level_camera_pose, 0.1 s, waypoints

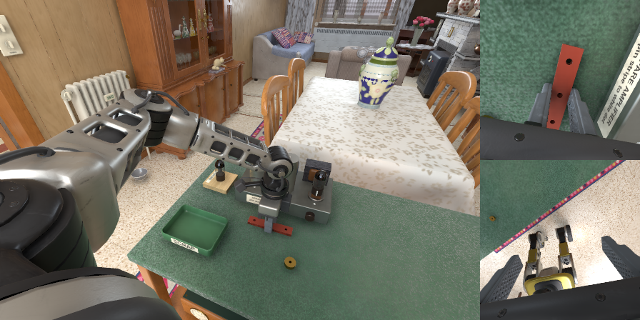R 348 43 28, 0 100 0, 70 0 -71, 110. L 84 508 416, 0 100 0, 35 0 94, 23. Base. Head 45 35. Camera 1301, 0 57 82, 100 0 0
R587511257500600500570500429110 L521627354500600500535500594023 B500500500 E500500

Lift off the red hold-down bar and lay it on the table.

L521627354500600500535500594070 E498499
